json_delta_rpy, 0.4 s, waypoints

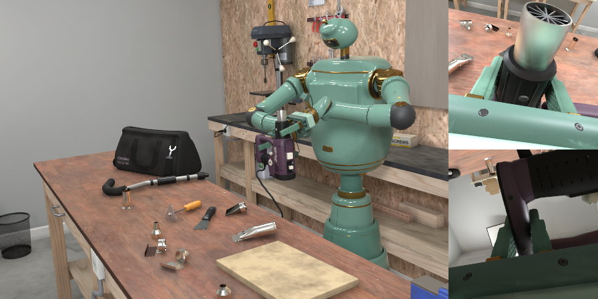R 499 -18 196, 96 -15 -23, 16 99 2, 18. L 532 142 280, 94 -17 -30, -18 -98 -1, 53. Base. Camera 1697 1540 613, -54 -82 -21, -83 56 -5

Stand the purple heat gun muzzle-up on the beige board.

{"right": {"position": {"x": -0.1, "y": 2.5, "z": 1.6}, "rotation": {"roll": -0.5, "pitch": 0.0, "yaw": 0.0}, "grip": 0.00}, "left": {"position": {"x": -2.2, "y": -4.0, "z": 2.0}, "rotation": {"roll": -1.1, "pitch": 0.1, "yaw": -0.4}, "grip": 0.39}, "base": {"forward": -0.3, "left": 21.1, "turn_left": -0.6}}
